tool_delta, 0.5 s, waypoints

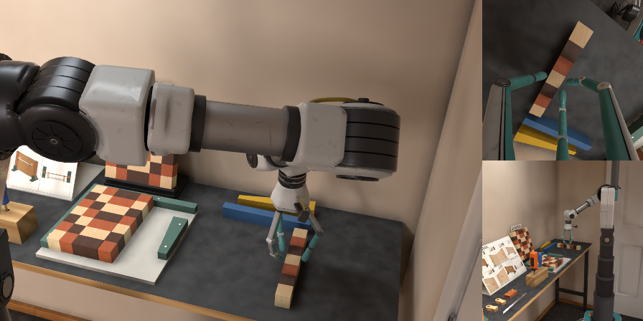R 122 827 926, 0 100 0, -97 0 26, 38, tips 0 -45 200, 14 8 200, -13 7 199. Base. Camera 878, 1 53 85, 100 -2 0

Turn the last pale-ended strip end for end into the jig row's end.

R501502523t500500500i500499500m500500500 B500500500
